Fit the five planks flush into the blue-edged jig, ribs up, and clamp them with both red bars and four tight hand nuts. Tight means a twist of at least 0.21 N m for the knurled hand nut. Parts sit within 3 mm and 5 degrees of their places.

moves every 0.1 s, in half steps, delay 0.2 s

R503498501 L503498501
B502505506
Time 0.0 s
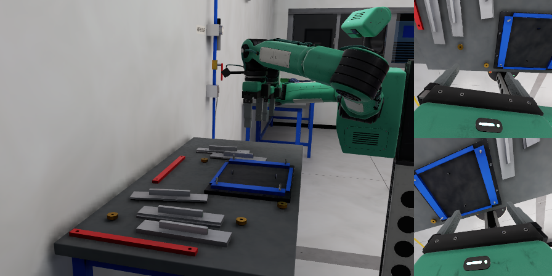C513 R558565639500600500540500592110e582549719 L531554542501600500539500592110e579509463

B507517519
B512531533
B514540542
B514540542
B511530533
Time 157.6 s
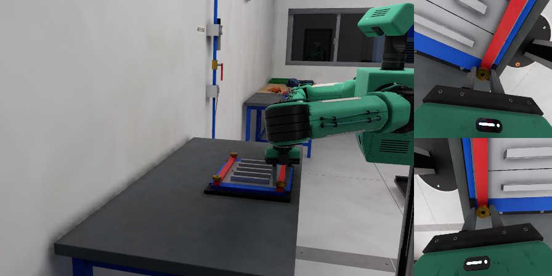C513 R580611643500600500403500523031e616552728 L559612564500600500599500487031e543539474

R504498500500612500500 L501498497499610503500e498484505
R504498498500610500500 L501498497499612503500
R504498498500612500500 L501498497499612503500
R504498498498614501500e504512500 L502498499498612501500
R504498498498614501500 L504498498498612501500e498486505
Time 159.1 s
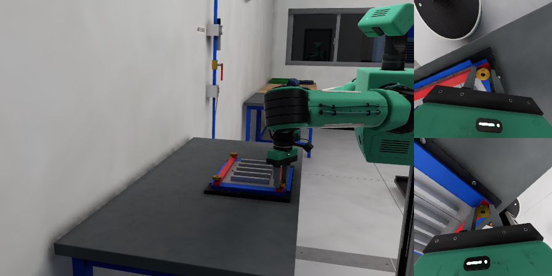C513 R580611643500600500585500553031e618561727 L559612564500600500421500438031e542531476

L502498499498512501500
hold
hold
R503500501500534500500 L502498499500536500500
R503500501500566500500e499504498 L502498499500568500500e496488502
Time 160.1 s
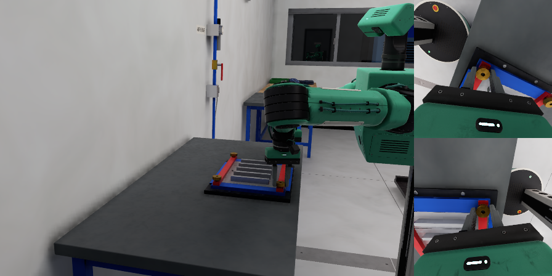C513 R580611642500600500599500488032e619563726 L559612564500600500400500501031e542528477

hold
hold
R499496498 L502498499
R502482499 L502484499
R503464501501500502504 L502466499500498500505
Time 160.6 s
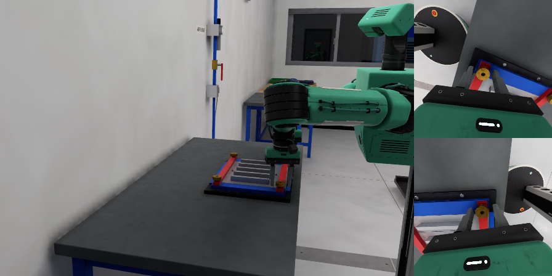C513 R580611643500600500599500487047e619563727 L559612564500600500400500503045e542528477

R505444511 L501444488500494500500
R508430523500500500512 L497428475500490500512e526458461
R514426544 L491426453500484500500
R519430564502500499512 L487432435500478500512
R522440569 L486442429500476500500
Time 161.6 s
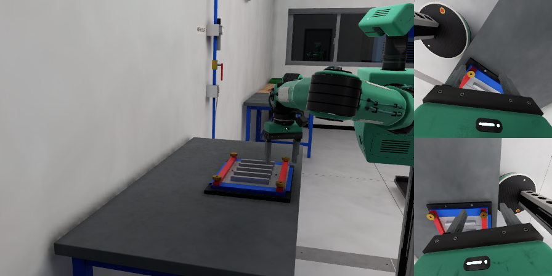C513 R586584663499600500599501487080e637548737 L554585543500600501403500477080e561519452

hold
L502500499500500500500
hold
hold
hold
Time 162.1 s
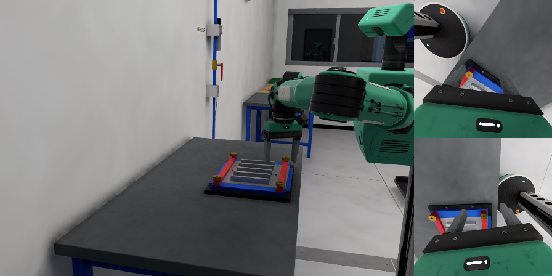C513 R586584664499600500599501487080e640547738 L554585542500600500403500475080e563520450

R501500497
hold
hold
hold
hold
hold
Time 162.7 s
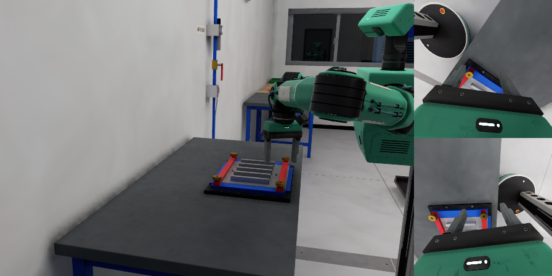C513 R586584664499600500599501487080e640547738 L554585542500600500403500476080e563520450

hold
hold
hold
hold
hold
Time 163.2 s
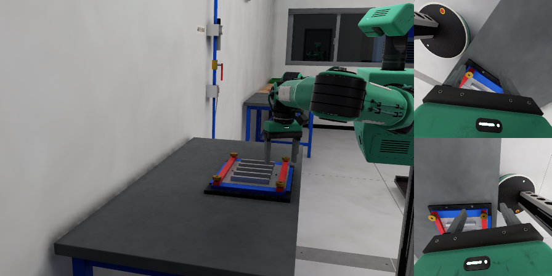C513 R586584664499600500599501487080e640547738 L554585542500600500403500476080e563520450

done
